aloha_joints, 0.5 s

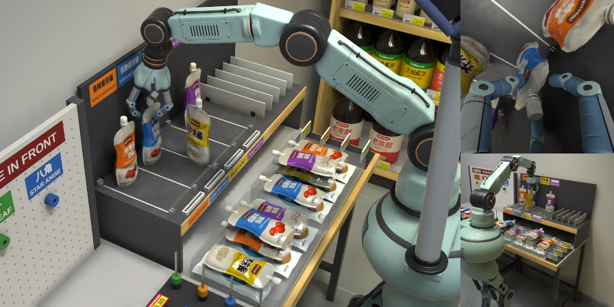R joints -10 48 48 -2 68 6, 689 121 321, 17 1 -98, 98 9 18, 40, tips 0 -29 146, 24 14 146, -24 14 147. Torso joints 305. Base. Camera -100 1261 1214, 34 -72 -60, -89 -46 4
[-0.181, 0.839, 0.845, -0.038, 1.185, 0.096, 0.28, 0.000, -0.029, 0.146, 0.024, 0.014, 0.146, -0.024, 0.014, 0.147, 0.305, 0.000, 0.000, 0.000]

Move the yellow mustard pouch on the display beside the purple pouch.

[-0.183, 0.845, 0.833, -0.038, 1.190, 0.097, 0.29, 0.000, -0.028, 0.147, 0.024, 0.014, 0.146, -0.024, 0.014, 0.146, 0.305, 0.000, 0.000, 0.000]
